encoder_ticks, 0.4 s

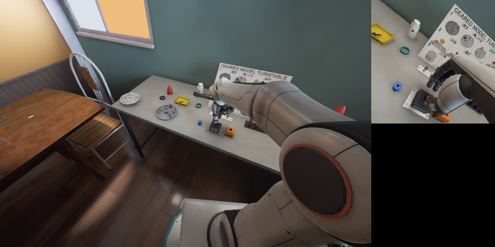R joints -8 -2 121 -43 39 43, 589 29 92, -1 0 -100, 93 -37 -1, 28, tips 18 38 178, 33 87 178, 9 87 178, -14 57 94, -30 55 85. Torso joints 369. Camera 20 163 635, 68 6 -73, 8 -100 0
1954,2020,3422,1562,2491,2534,28,18,38,178,33,87,178,9,87,178,-14,57,94,-30,55,85,369

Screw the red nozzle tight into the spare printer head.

1924,1979,3466,1533,2502,2580,19,22,47,177,34,87,178,9,87,178,-14,57,94,-30,55,85,369
